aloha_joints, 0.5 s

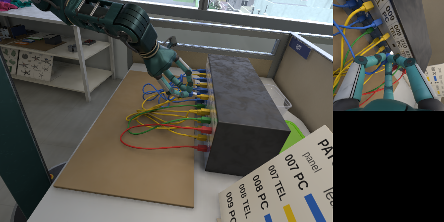R joints 65 -4 93 41 -84 20, 343 -300 150, 55 -49 -68, -33 -87 36, 7, tips 0 -16 151, 5 3 151, -12 7 151. Torso joints 830. Base. Camera -40 -687 442, 52 64 -57, 81 -59 7
[1.142, -0.066, 1.624, 0.713, -1.469, 0.348, 0.05, 0.000, -0.016, 0.151, 0.005, 0.003, 0.151, -0.012, 0.007, 0.151, 0.830, 0.000, 0.000, 0.000]

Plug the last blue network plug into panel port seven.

[1.103, 0.033, 1.417, 0.715, -1.357, 0.317, 0.00, -0.001, -0.007, 0.147, 0.005, 0.002, 0.150, -0.003, -0.005, 0.144, 0.830, 0.000, 0.000, 0.000]
